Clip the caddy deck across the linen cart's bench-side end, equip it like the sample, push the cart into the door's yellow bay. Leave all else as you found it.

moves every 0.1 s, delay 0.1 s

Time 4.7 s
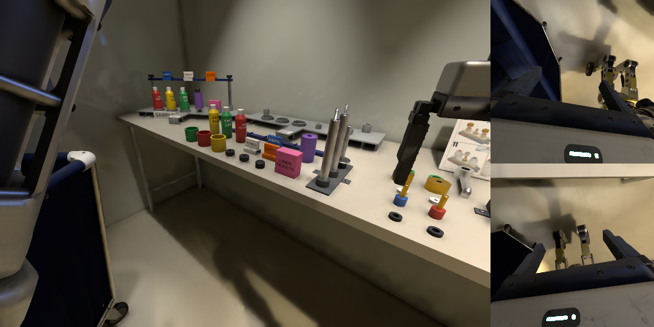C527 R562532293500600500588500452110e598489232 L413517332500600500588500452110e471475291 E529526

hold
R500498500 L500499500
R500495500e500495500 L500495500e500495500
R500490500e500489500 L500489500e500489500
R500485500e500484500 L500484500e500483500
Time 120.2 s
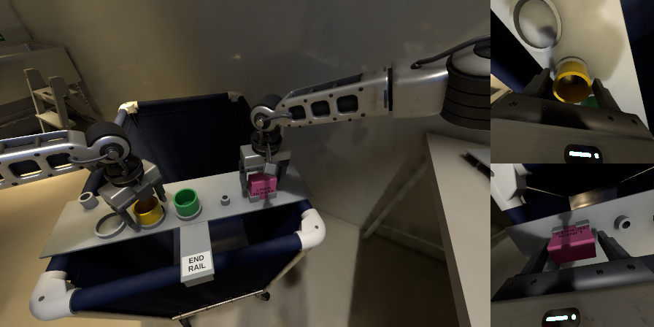C542 R512601339500600502403500476092e569518302 L440606320500600500551500586081e385540273 E500542

R500495500 L500495500
R500488500 L500490500
R500478500 L500480500
R500469500 L500471500
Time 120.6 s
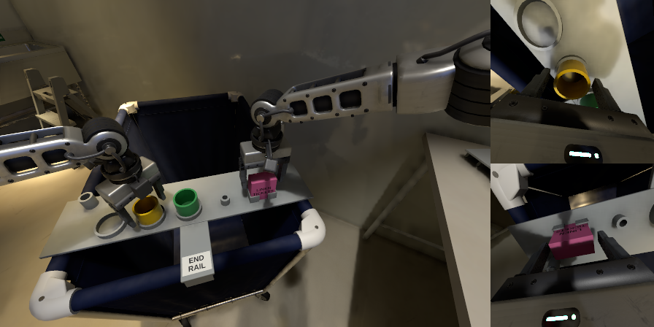C542 R512597339499600502403500476092e569517302 L440603320500600500551500586081e385539273 E500542

R500465500e503480494 L500468500
R500466499e502481494 L500469500
R500475499e502486495 L500477500
R500485500 L500486500
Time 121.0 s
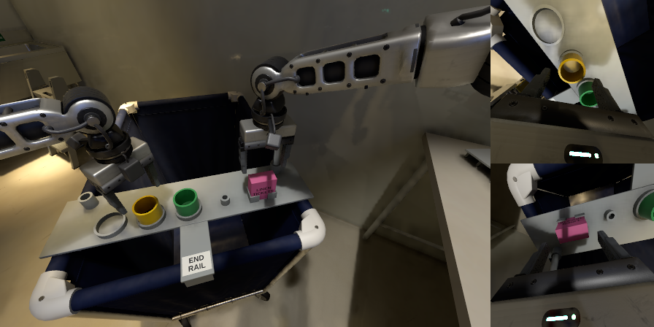C542 R512582339499600502403500476092e571509300 L440589320501600501551499586081e384535273 E500542

R500494500
L500499500
R500500500 L500500500
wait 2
B500500497
B500500492
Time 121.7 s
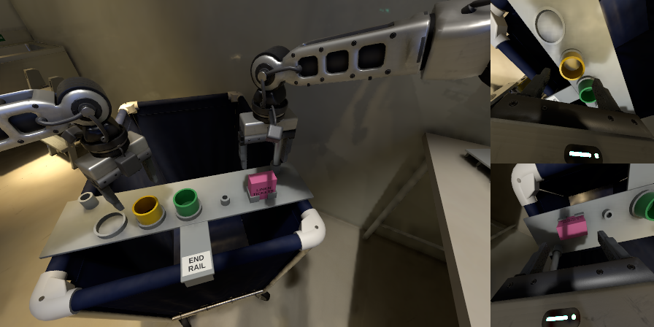C542 R512580338500600502403500476092e571507299 L440587320501600500551500586081e384534273 E500542

B500500485
B500500479
R501500500 B500500474
B500500469
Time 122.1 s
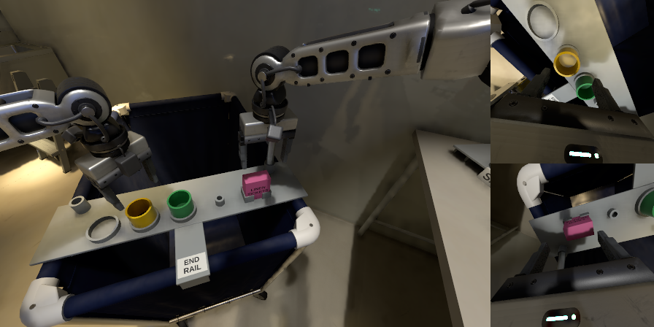C542 R512580339500600502403500476092e571507299 L440587320501600500551500586081e384534273 E500542

B500500463
L501500500 B500500457
B500500453
L501500500500501500500 B500500448
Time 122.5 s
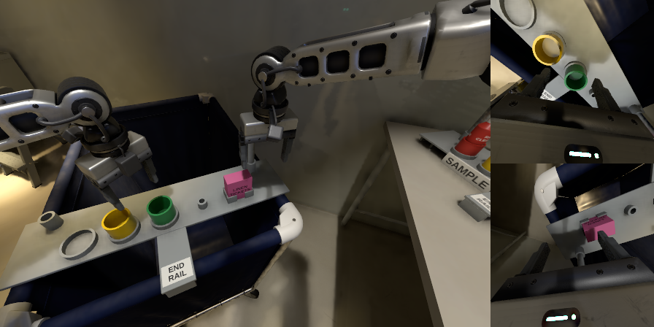C542 R513580338500600502403500476092e571507299 L440587320501600500551500586081e384534273 E500542

B500500443
R501500500 B500500439
B500500435
B500500431
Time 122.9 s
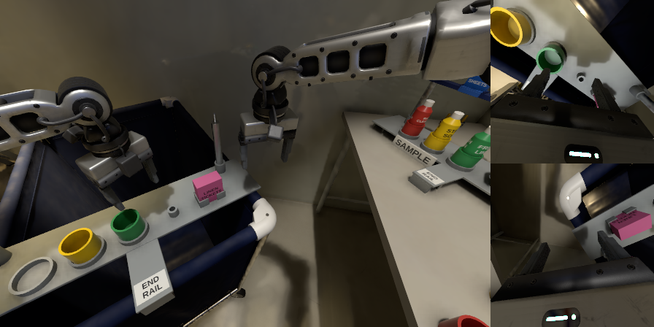C542 R513580338499600502403500476092e571507299 L440587320501600500551500586081e385534273 E500542

L500500501 B500500428
B500500426
B500500423
B500500420
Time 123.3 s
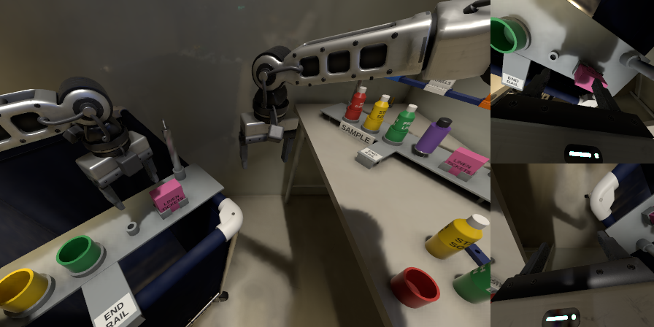C542 R513580338499600502403500476092e574507297 L440587320501600500551500586081e386534277 E500542

B500500419
B500500418
B500500417
B500500416
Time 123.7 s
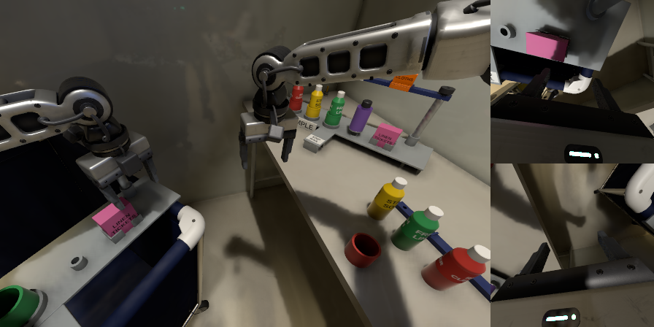C543 R513580338499600502403500476092e571507299 L440587320501600500551500586081e385534274 E500542

B500500416
B500500416
B500500417
B500500418
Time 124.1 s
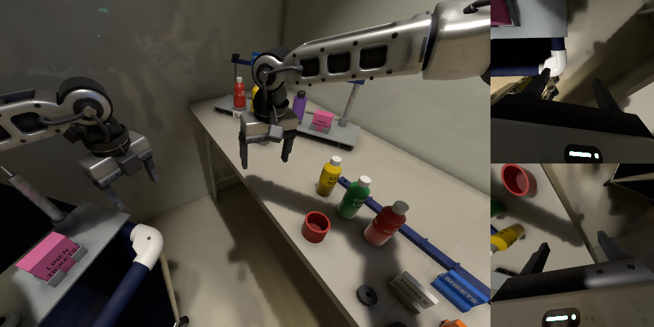C543 R513580338499600502403500476092e571507299 L440587320501600500551500586081e385534274 E500542

B500500420
B500500422
B500500424
B500500427
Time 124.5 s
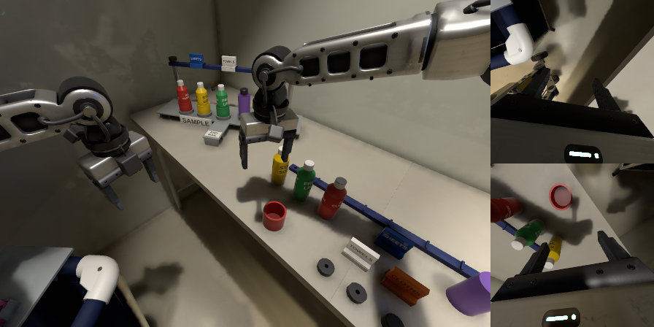C543 R513580338499600502403500476092e571507299 L440587320500600500551500586081e385534274 E500542

B500500430
B500500434
B500500438
B500500442
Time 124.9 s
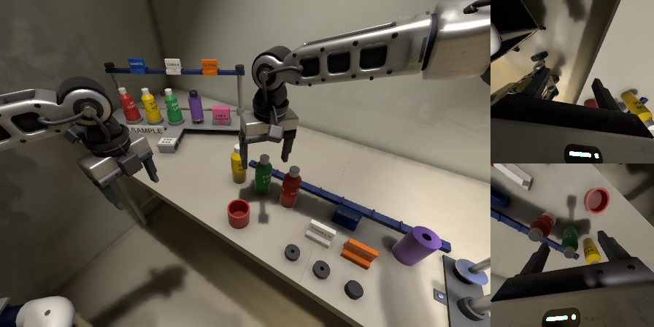C542 R513580338499600502403500476092e571507299 L440587320500600500551500586081e385534274 E500542

B500500446
B500500451
L500500499 B500500456
R499500500 B500500461
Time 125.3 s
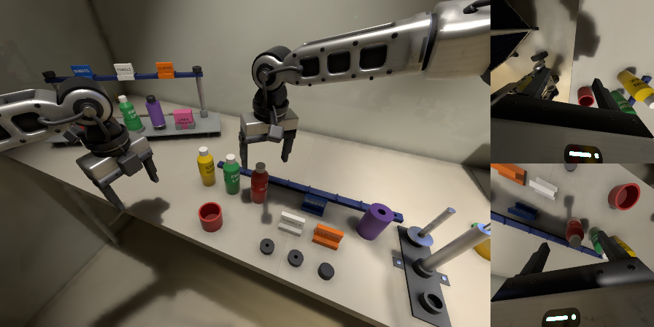C542 R513580338499600502403500476092e571507299 L440587320500600500551500586081e385534274 E500542

B500500466
L499500500 B500500472
B500500478
B500500484
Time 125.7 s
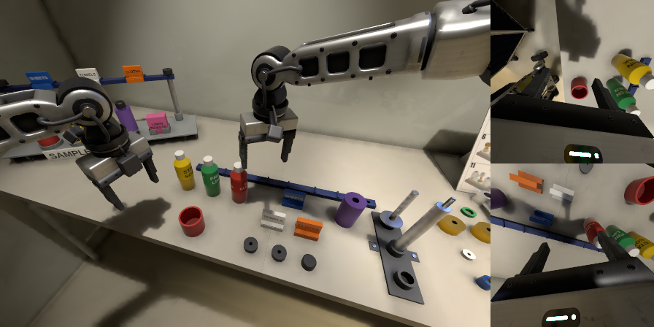C542 R513580339499600502403500476092e571507299 L440587320500600500551500586081e384534273 E500542

R499500500 L499500500500499500500 B500500489
hold
hold
hold
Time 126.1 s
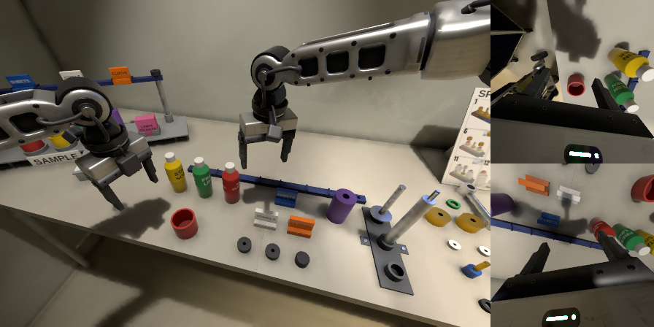C542 R512580339499600502403500476092e571507299 L439587320500600500551500586081e384534273 E500542

hold
hold
R506498499500496500497 L501501500500501500500
R513497498500491500500 L503502500500502500500
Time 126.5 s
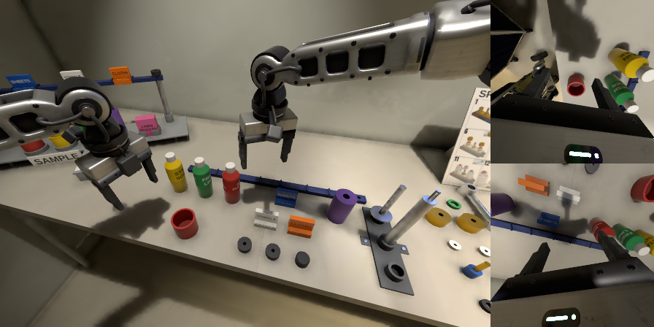C542 R513580338500600502403500475092e571507299 L439587320500600500551500586081e384534273 E500542

R521495496500487500500 L504502499500502500500
R526493495500483500497 L504502499500502500500
R528492495500481500500 L504502499500502500500
R528493495500481500497 L504503499500503500500
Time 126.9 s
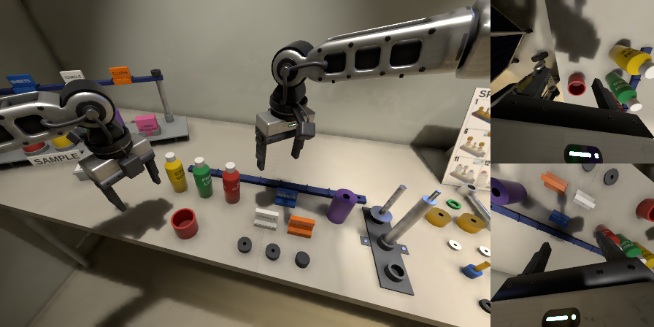C542 R522577337499600502411500454086e579506296 L441588320500600500553500585081e385534274 E500542

R527493495499482499500 L505504499500504500500
R527493495499482499497 L506505499500504500500
R527493495500482500500 L507505499500504500500
R528493495500482500497 L508505499500505500500
